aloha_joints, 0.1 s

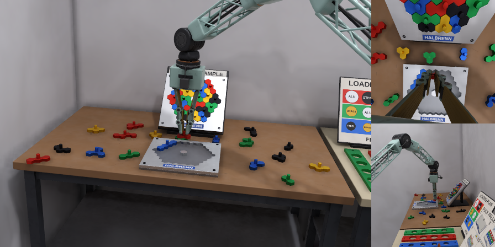R joints -53 51 72 0 56 58, 595 764 82, 0 0 -100, -8 -100 0, 11. Torso joints 94. Base. Camera -828 617 609, 94 10 -34, 12 -99 5
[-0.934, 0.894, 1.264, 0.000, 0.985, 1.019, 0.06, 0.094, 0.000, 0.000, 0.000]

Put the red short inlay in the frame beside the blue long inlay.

[-0.934, 0.896, 1.265, 0.000, 0.984, 1.036, 0.00, 0.094, 0.000, 0.000, 0.000]
